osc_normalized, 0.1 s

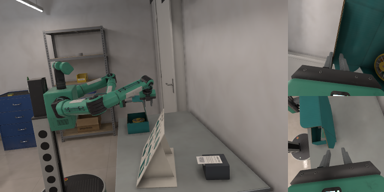R 676 -307 240, 6 50 -86, 99 -12 1, 37. L 609 -24 237, 99 -13 6, 6 -2 -100, 22. Base. Camera 391 -1899 647, 16 97 -21, 98 -18 -9

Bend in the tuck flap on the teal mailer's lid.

[0.000, 0.000, 0.000, 0.000, 0.000, 0.000, 0.34, -0.044, 0.062, 0.015, -0.002, 0.075, -0.014, 0.54, 0.000, 0.000, 0.000]
